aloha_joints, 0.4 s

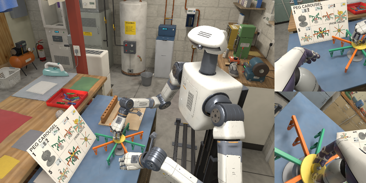R joints 6 26 -15 113 42 -75 -31, 472 -172 123, 9 -6 -99, 59 80 1, 19, tips 15 24 125, 24 58 125, 6 59 125, -10 43 56, -22 42 51. L joints 10 41 -19 127 58 -69 30, 428 122 228, -18 -47 -87, -93 36 1, 96, tips 15 12 123, 21 -106 124, 4 -106 125, -13 -107 122, -28 -104 102. Torso joints 877. Base. Camera 559 777 1016, -18 -84 -51, -98 21 1
[0.171, 0.720, -0.334, 2.210, 1.016, -1.202, 0.519, 1.00, 0.015, 0.012, 0.123, 0.021, -0.106, 0.124, 0.004, -0.106, 0.125, -0.013, -0.107, 0.122, -0.028, -0.104, 0.102, 0.104, 0.452, -0.254, 1.979, 0.734, -1.308, -0.539, 0.20, 0.015, 0.024, 0.125, 0.024, 0.058, 0.125, 0.006, 0.059, 0.125, -0.010, 0.043, 0.056, -0.022, 0.042, 0.051, 0.877, 0.000, 0.000, 0.000]

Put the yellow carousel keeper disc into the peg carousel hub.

[0.171, 0.720, -0.334, 2.210, 1.016, -1.202, 0.520, 1.00, 0.015, 0.012, 0.123, 0.021, -0.106, 0.124, 0.004, -0.106, 0.125, -0.013, -0.107, 0.122, -0.028, -0.104, 0.102, 0.106, 0.453, -0.253, 1.983, 0.735, -1.313, -0.536, 0.22, 0.015, 0.022, 0.125, 0.024, 0.060, 0.125, 0.006, 0.061, 0.125, -0.010, 0.043, 0.056, -0.021, 0.041, 0.052, 0.877, 0.000, 0.000, 0.000]
